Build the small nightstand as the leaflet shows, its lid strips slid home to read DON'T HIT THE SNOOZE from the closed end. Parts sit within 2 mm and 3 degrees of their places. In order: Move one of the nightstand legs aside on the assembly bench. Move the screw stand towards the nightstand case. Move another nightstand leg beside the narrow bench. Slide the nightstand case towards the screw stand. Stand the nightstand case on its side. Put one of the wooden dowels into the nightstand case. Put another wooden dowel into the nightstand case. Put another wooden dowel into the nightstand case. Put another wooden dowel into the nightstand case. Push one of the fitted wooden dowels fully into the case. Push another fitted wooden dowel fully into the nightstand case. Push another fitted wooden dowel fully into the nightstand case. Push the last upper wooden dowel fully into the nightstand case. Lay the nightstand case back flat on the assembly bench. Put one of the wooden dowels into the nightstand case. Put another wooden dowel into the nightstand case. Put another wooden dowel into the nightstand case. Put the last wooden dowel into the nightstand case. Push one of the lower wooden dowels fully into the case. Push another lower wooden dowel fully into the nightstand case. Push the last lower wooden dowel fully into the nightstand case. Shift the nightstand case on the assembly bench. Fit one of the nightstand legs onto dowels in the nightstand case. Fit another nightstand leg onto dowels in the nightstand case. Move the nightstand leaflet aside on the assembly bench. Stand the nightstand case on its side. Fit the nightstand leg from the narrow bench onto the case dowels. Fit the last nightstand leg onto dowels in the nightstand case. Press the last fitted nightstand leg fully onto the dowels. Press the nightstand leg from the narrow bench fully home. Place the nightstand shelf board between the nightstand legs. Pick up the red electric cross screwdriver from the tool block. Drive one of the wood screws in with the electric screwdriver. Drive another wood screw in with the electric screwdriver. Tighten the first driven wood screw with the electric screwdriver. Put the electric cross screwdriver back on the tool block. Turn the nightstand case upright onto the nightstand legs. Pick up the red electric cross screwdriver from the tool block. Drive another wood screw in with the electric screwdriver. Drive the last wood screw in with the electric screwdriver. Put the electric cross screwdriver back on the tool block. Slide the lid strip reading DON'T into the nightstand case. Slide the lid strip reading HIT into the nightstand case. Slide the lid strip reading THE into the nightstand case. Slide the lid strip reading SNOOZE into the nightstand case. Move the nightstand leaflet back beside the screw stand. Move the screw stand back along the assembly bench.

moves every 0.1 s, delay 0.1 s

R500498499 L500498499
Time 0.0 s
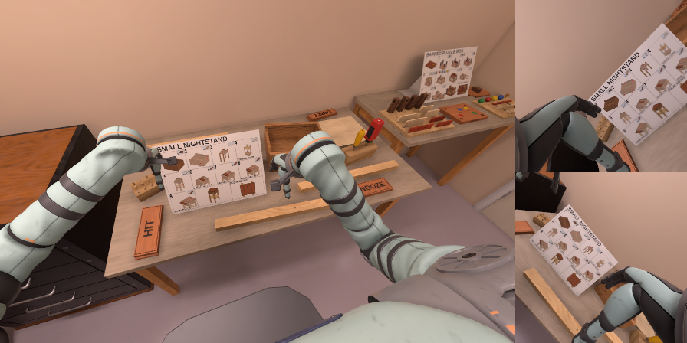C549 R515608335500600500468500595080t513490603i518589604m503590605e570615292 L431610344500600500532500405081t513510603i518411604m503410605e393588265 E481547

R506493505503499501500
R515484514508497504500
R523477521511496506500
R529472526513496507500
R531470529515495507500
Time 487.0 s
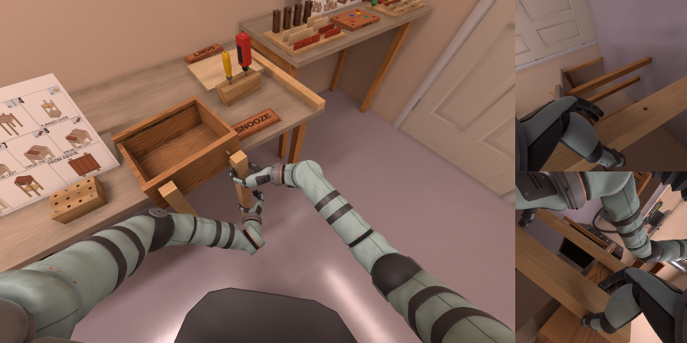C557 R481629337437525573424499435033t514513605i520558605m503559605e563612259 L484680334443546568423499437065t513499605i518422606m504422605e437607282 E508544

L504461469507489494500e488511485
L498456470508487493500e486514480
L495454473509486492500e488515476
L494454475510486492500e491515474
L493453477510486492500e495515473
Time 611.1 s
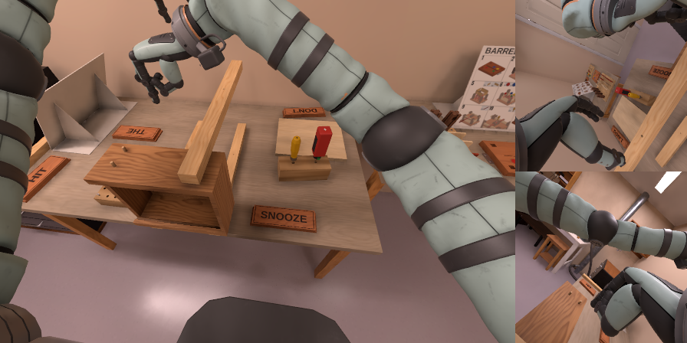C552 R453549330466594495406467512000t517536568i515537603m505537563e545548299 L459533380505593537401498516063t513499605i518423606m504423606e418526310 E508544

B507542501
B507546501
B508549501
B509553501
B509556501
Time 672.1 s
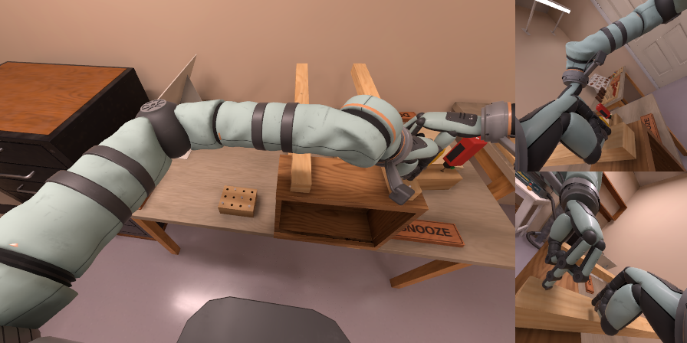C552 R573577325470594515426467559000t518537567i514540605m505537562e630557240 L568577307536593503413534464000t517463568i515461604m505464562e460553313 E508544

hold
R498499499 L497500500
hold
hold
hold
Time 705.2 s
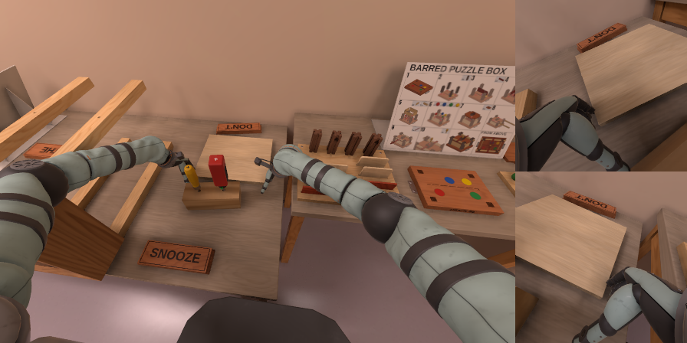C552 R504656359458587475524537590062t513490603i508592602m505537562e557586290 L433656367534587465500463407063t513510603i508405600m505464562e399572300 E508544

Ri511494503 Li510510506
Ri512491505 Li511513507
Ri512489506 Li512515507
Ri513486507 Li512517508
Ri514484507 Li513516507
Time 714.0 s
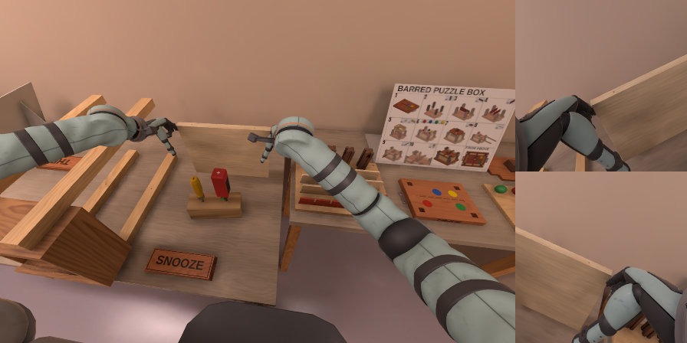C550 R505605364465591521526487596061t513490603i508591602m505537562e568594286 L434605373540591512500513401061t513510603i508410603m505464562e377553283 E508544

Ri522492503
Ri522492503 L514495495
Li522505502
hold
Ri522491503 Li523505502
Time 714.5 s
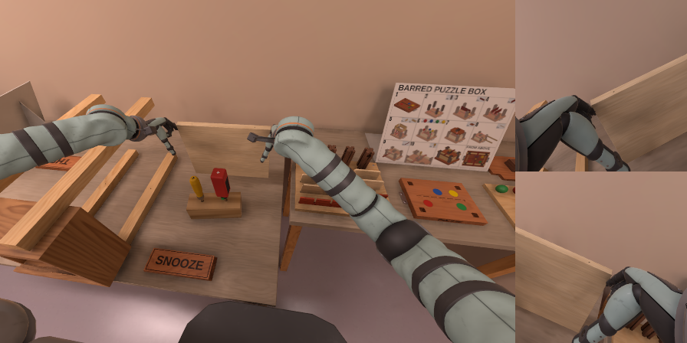C550 R505604364465591522526487596061t513490603i508591602m505537562e566595285 L434604373540591513500514401061t513510603i508410603m505464562e377554282 E508544

Ri522491503
Ri522491503 Li523505502
Ri522491503
Ri522491503
Ri522491503 Li523506502
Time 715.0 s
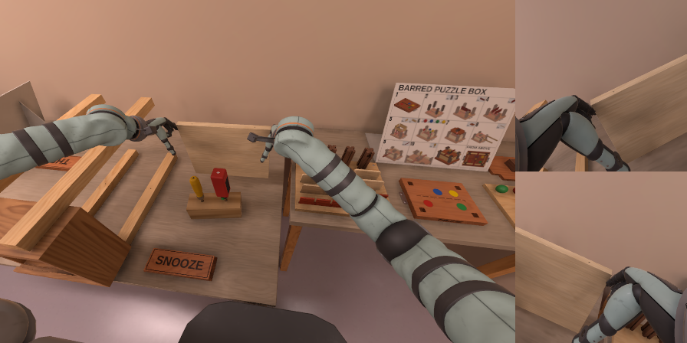C550 R505605364465591522526487596061t513490603i508591602m505537562e566595285 L434604373540591512500514401061t513510603i508409602m505464562e377554282 E508544

R490491496i522491503 L513492495i523506502
R490479496i522491503e502485510 L513480495i523506502
R491466496i522492503e501479513 L514467496i523506502
R491459496e497479513 L514459495i523506502
R492456497e495479513 L515457496i523506502
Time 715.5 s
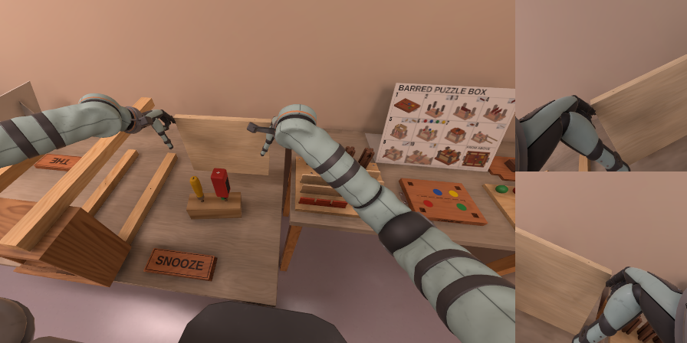C550 R505594364465591522526487596061t513490603i508590603m505537562e567590288 L434594373540591513500514401061t513510603i508409602m505464562e377548281 E508544

R496457498501494501500e497479513 L518458497
R501459499e501479511 L524459499502507500500
R509463501502494500500i522492502 L531462502503507500500
R515465503503494500500i522492502 L537465504503507499500
R518468504503494500500i522493502 L540467505503507499500
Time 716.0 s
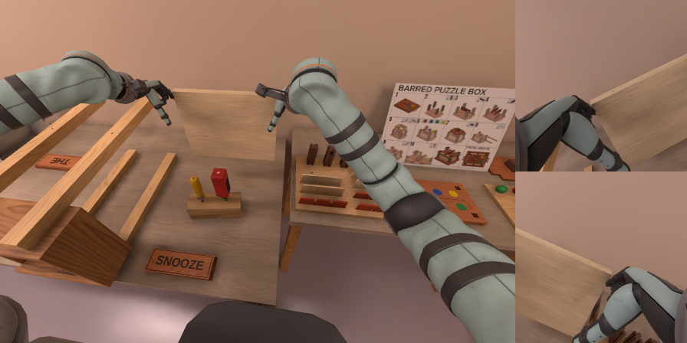C550 R512575366465590524527486595061t513490603i508590602m505537562e569581293 L442575375540591514500515401061t513510603i508409602m505464562e380543286 E508544

R518469504503494500500 L541468505503507500500
R518469503503494499500i522493502 L540469504504507500500
R518468503503494499500i522493502 L540468504
R518468504503494500500 L540468503503507500500i522507502
R518469504504494500500i522493502 L540468503504507500500
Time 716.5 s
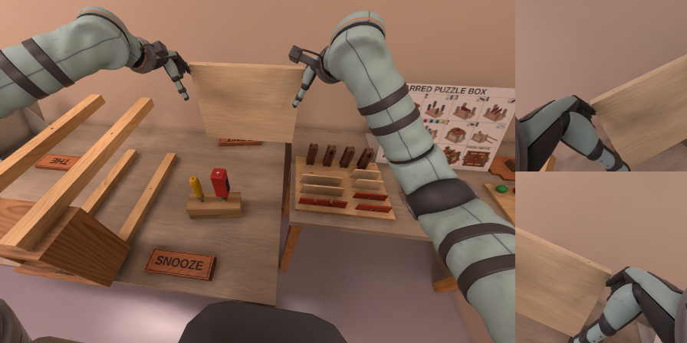C550 R526561370465590527527482595061t513490603i508590602m505537562e575574294 L455561380540590516499518402061t513510603i508409602m505464562e387541294 E508544

R518470504i522493502 L540469504504507500500
R518469504503494499500i522493502 L540469504504507500500i522506502
R518469504503494499500i522493502 L540468504504507500500
R518469504504494499500i522493502 L539468503504507500500
R518469504i522493502 L539469503
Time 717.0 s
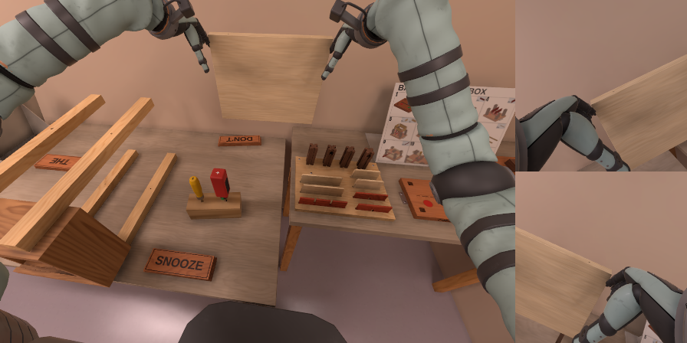C550 R542545375466589531528478593061t513490603i508590602m505537562e582563295 L471545385541589520498523403061t513510603i508410603m505464562e401535304 E508544

R517470503503494500500i522493502 L538470502503507500500i522505502
R514473503503494500500i522493502 L535473501504507500500
R509478502503494499500i522493502 L530478500
R499486499i522493502 L521486497
R492493497i522493502 Li522505501
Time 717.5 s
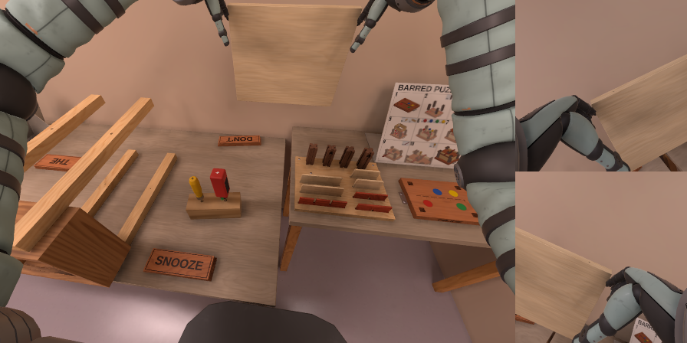C550 R552535378466588533528476593061t513490603i508591602m505537562e584556295 L482534389541589522497525403061t513510603i508410603m505464562e411531309 E508544

Ri522493502 Li523505501
Ri522493502 Li523504501
Ri522493502 Li523504501
Ri522493502 Li523504501
Ri522493502 Li523504501
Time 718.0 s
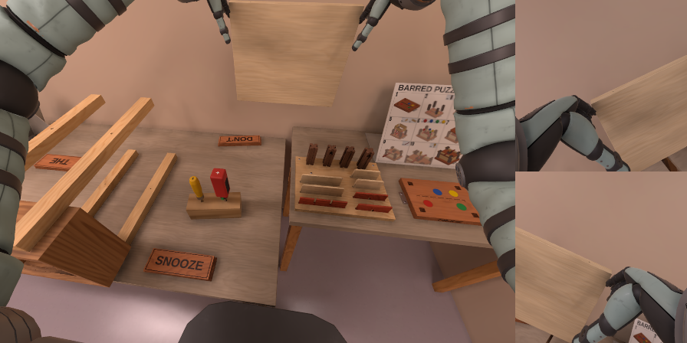C550 R553535378466588533528476593061t513490603i508590602m505537562e585555295 L482534389541588522497525403061t513510603i508410603m505464562e413530309 E508544

Ri522493502
Ri522494502
B500503500
B500509500
B500516500
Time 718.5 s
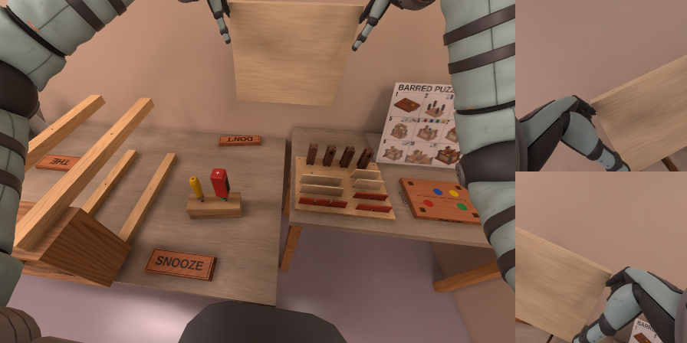C550 R553535378466588533528476593061t513490603i508590602m505537562e584555295 L482533389541588522497525403061t513510603i508409602m505464562e412530309 E508544

B500523501
B500530501
B500537501
B500544500
B499549501
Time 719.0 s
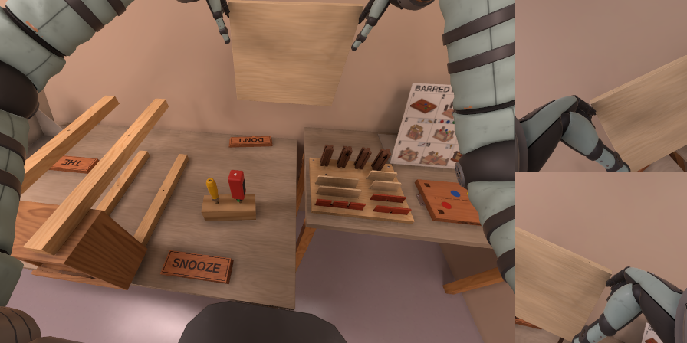C550 R552535378466588533528476593061t513490603i508590602m505537562e584555295 L482534389541588522497525403061t513510603i508409602m505464562e411530309 E508544

B499554501
B500558501
B500562501
B500565501
B500568501
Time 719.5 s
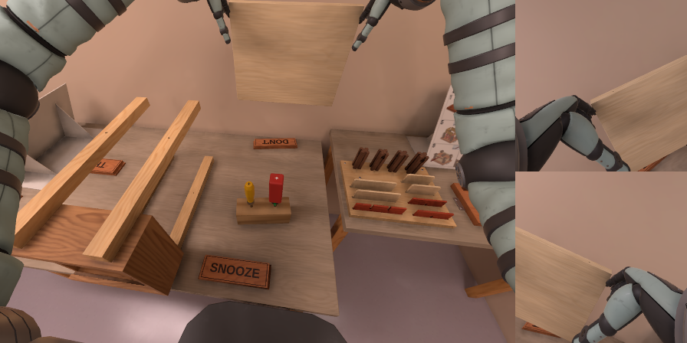C550 R553535378466588533528476593061t513490603i508590602m505537562e584555295 L482534389541588522497525403061t513510603i508409602m505464562e412530309 E508544

B500570502
Ri522494502 Li523505502 B499571502
B499571501
B500570501
B500569501
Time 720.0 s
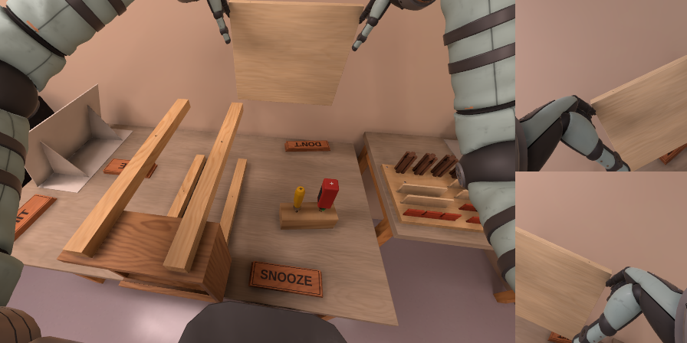C550 R553535378466588533528476593061t513490603i508590602m505537562e589555294 L482534389541588522497525403061t513510603i508409602m505464562e417530309 E508544

B500568501
B500565501
Ri523494502 B499561501
Ri523494502 B499557501
Ri523494502 B500552501
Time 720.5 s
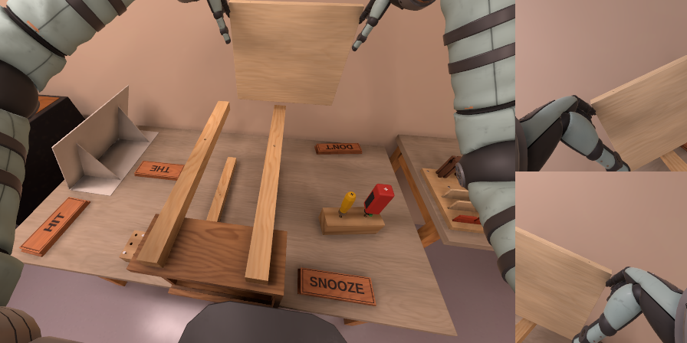C550 R553535378466588533528476593061t513490603i508590602m505537562e586555294 L482534389541588522497525403061t513510603i508409602m505464562e413530309 E508544

Ri523495502 B500547501
B500541501
B500535501
B500528501
B500521500
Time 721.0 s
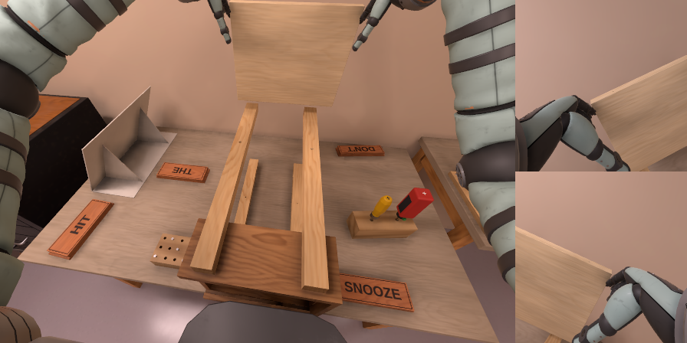C550 R553535378466588533528476593061t513490603i508591602m505537562e588555294 L482534389541588522497525403061t513510603i508409602m505464562e415530309 E508544

Ri523494502 B500514500
Ri523494502 B500507500
Ri523494502
Ri523494502
Ri523494502
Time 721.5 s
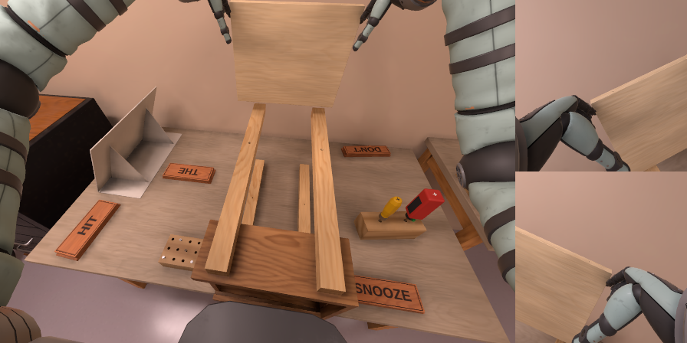C550 R553535378466588533528476593061t513490603i508591602m505537562e585555295 L482534389541588522497525403061t513510603i508409602m505464562e413530309 E508544

hold
hold
hold
hold
hold
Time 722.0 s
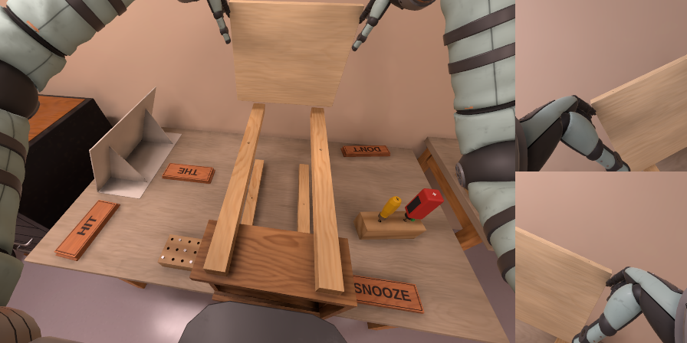C550 R553535378466588533528476593061t513490603i508591602m505537562e585555295 L482534389541588522497525403061t513510603i508409602m505464562e413530309 E508544

hold
hold
hold
Ri522493502
hold
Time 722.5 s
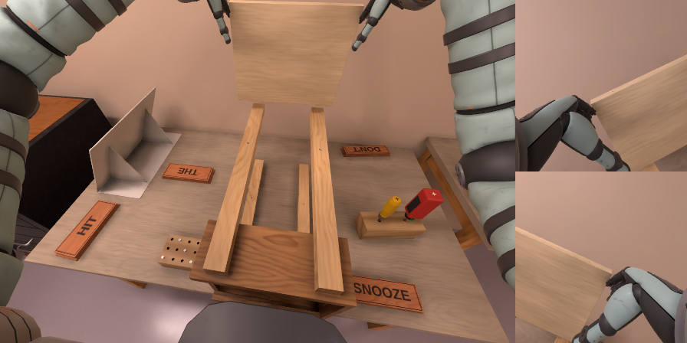C550 R553535378466588533528476593061t513490603i508591602m505537562e585555295 L482534389541588522497525403061t513510603i508409602m505464562e412530309 E508544

hold
hold
hold
hold
hold
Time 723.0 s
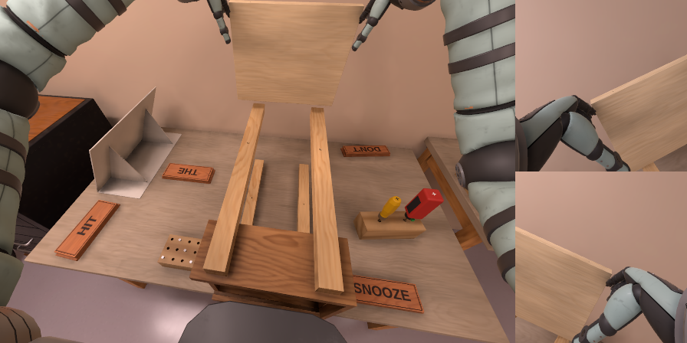C550 R553535378466588533528476593061t513490603i508591602m505537562e585555295 L482534389541588522497525403061t513510603i508409602m505464562e412530309 E508544

hold
hold
hold
hold
hold
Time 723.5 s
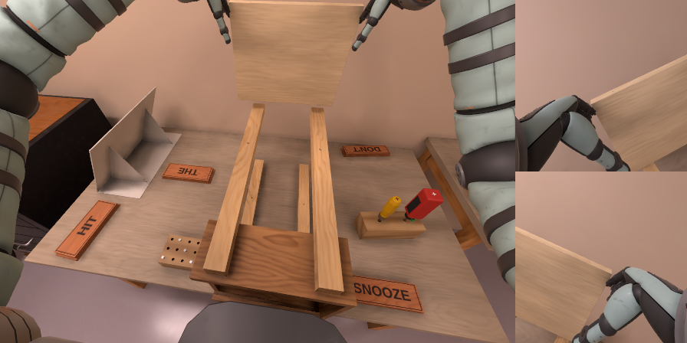C550 R553535378466588533528476593061t513490603i508591602m505537562e585555295 L482534389541588522497525403061t513510603i508409602m505464562e412530309 E508544

hold
hold
hold
Ri522493502
hold
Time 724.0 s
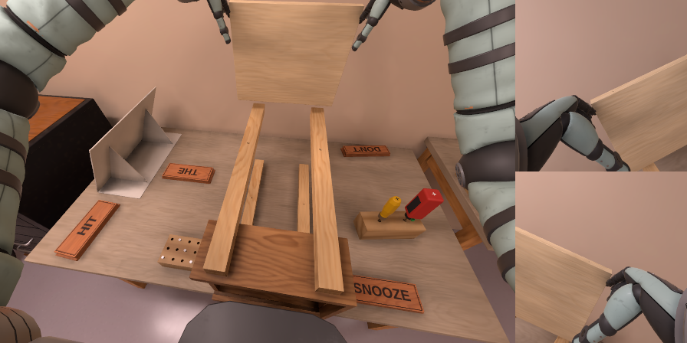C550 R553535378466588533528476593061t513490603i508591602m505537562e585555295 L482534389541588522497525403061t513510603i508409602m505464562e412530309 E508544

Ri522493502
Ri522493502
Ri522493502
Ri522493502
Ri522493502
Ri522493502
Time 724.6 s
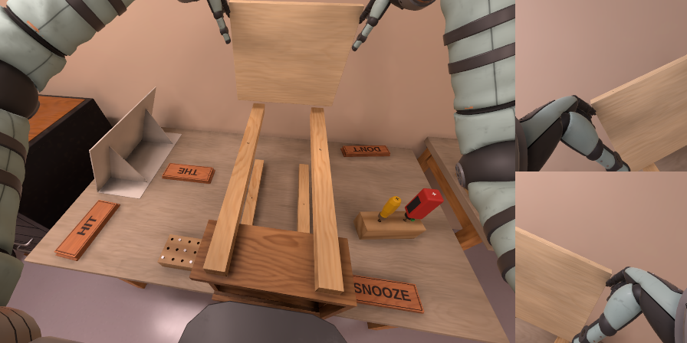C550 R553535378466588533528476593061t513490603i508591602m505537562e585555295 L482534389541588522497525403061t513510603i508409602m505464562e412530309 E508544

Ri522493502
Ri522493502
Ri522493502
Ri522493502
Ri522493502
Ri522493502
Ri522493502
Ri522493502
Ri522493502
Ri522493502
Ri522493502
Ri522493502
hold
Ri522493502 Li523506502
Ri522493502 Li523506502
Ri522493502 Li523506502
Ri522493502 Li523505502
Ri522493502
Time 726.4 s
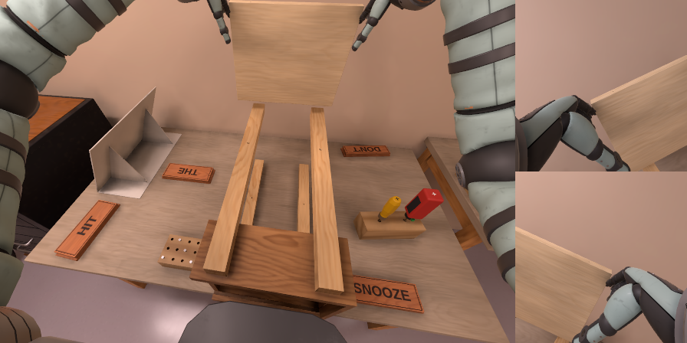C550 R553535378466588533528476593061t513490603i508591602m505537562e585555295 L482534389541588522497525403061t513510603i508410602m505464562e412530309 E508544

Ri522493502
Ri522493502
Ri522493502
Ri522493502
Ri522493502
Ri522493502
Ri522493502
Ri522493502
Ri522493502
R491496499i522493502 L512497497
R492496504501494499500i522493502 L513497502
R493496508500494499500i522493502 L514497505
R493496509i522494502 L514496506500507500500
R493496508 L515496506
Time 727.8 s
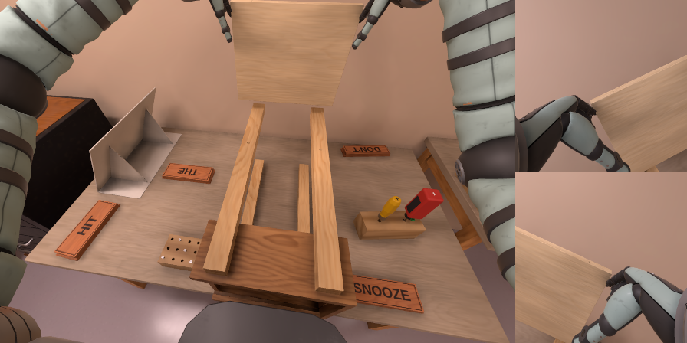C550 R554535381466588532528477593061t513490603i508590603m505537562e583553296 L483534393541588521497525403061t513510603i508410602m505464562e417530311 E508544

R493495508501495499500 L515496506
R493495508 L515496506501506501500
R493495508500494499500i522494502 L514496506500506501500
R493495508i522494502 L514496505
R493495509i522494502 L515496505501506500500
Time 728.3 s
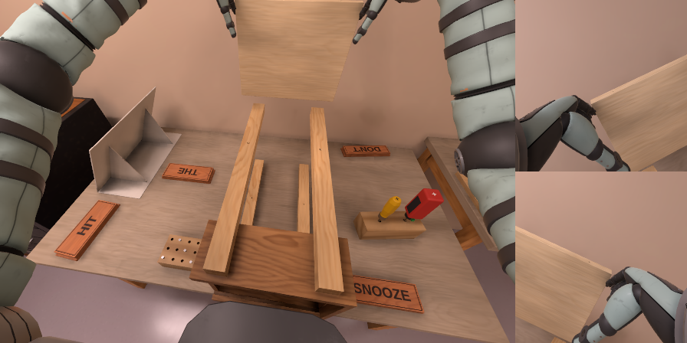C550 R556534387466589531529478593061t513490603i508590603m505537562e581549297 L485534399541589519496523403061t513510603i508410602m505464562e424530313 E508544

R494495509501495500500i522495502 L515496506
R493495508 L515497506501507500500
R493500507501495499500 L514500504
R492505505500495499500 L513506501500506500500
R491513502 L512514499
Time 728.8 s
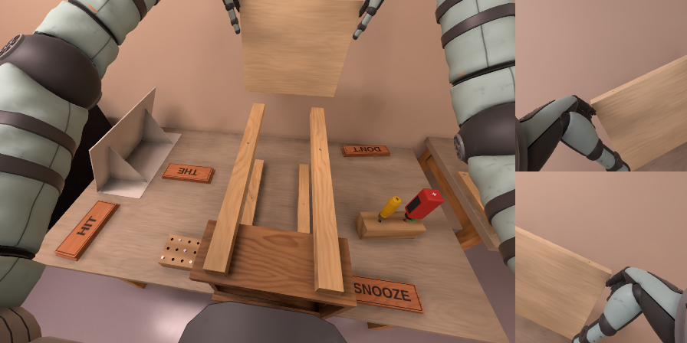C550 R558535393467589530529480593061t513490603i508590603m505537562e577543297 L487534405542589517495522402061t513510603i508410602m505464562e433529314 E508544

R490521499500494500500 L511522496
R489527497i523495501 L511527493500506501500
R489528496 L510529493
R489528496500494500500 L511529492500506500500
R489528497499494500500 L511529492500505500500
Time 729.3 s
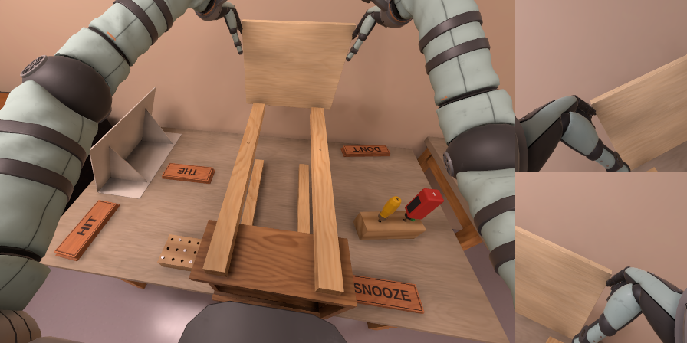C550 R558550394466590528529482594061t513490603i508591602m505537562e579555296 L487550407542590515495519402061t513510603i508409602m505464562e431538315 E508544

R489528497 L510529493500505500500
R489529496500494500500 L510528493500506500500
R489529496 L511528493e503515501
R489529497i523494502 L511529493
R489528497i523494502 L511529492
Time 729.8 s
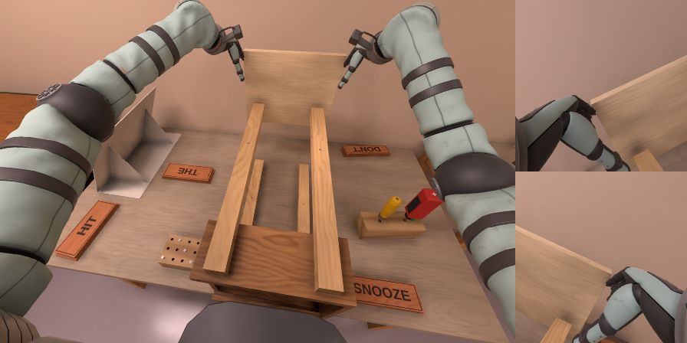C550 R558566394466590526529484594061t513490603i508591602m505537562e581564295 L488566407541590514495517402061t513510603i508409602m505464562e428545316 E508544

R489529497i523494502 L510529492i523505502
R489528497i523494502 L511528493
R489528497i523494502 L511529493
R489528497 L511529493
R489528497 L511528493
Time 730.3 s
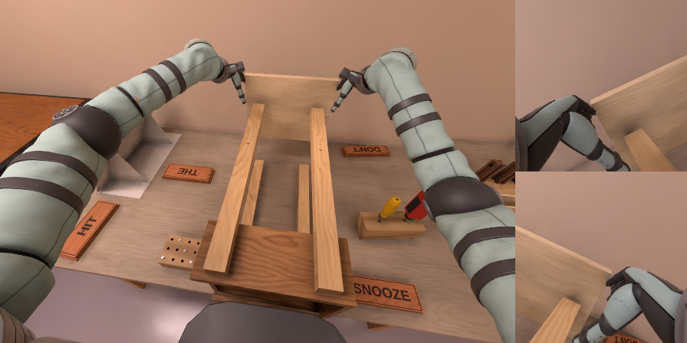C550 R558584394466590526529484594061t513490603i508591602m505537562e581575292 L487584407541590514495517402061t513510603i508409602m505464562e427554315 E508544

R489528497 L511528493
R489528497 L511529492
R488528497 L511529492
R488528497 L511528493
R489526497 L511527493
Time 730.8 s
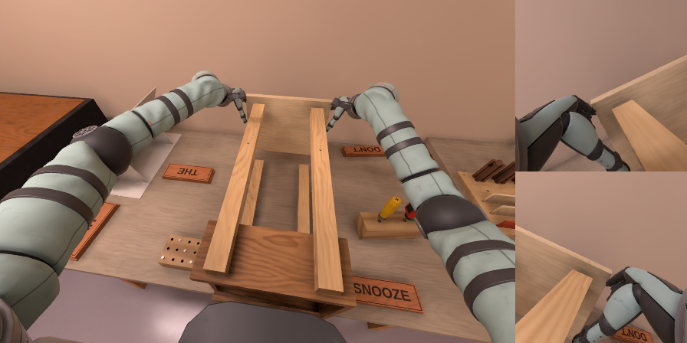C550 R558602393466590526529484594061t513490603i508591602m505537562e581583288 L487602407541590514495517402061t513510603i508409602m505464562e428564314 E508544

R489524498 L511525493
R489517498i522493502 L511517492
R489505497i522493502 L511505492
R488497497i522494502
Ri522494502
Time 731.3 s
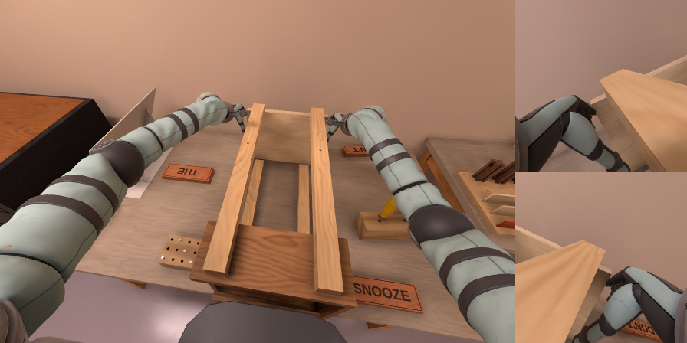C550 R558615393466590526529484594061t513490603i508590603m505537562e579587286 L487614407541590513495517402061t513510603i508409602m505464562e431570313 E508544

R489494498501495500500i522494502
Ri522494502
Ri522494502
Ri522495502
hold
hold
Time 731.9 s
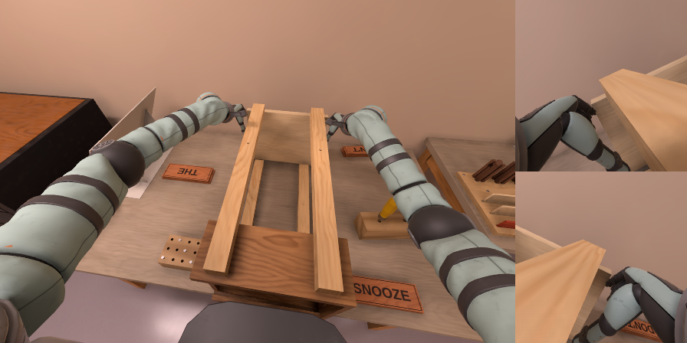C550 R558615393466590526529484594061t513490603i508590603m505537562e579587286 L487614407541590513495517402061t513510603i508409602m505464562e431570313 E508544

hold
hold
hold
Ri523495501
hold
hold
hold
Ri523495501
Ri523495501
hold
Ri523496501
Ri523496501
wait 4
Ri523495502
